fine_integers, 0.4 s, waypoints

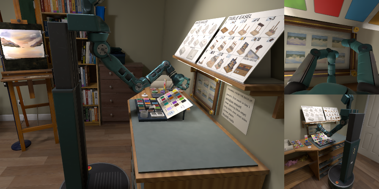R 703 135 988, 81 14 -57, 10 93 36, 20, tips 0 12 136, 33 19 153, 4 -2 116. Base. Camera 196 -1091 1361, 12 94 -32, 99 -12 3
70340,13514,98794,3135,21707,3522,1991,0,1184,13611,3330,1923,15255,387,-224,11642,0,0,0

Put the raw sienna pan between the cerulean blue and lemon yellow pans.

72316,11593,98371,-3193,23218,467,2717,0,2458,12338,3332,1935,15249,-252,99,12260,-6,0,-5
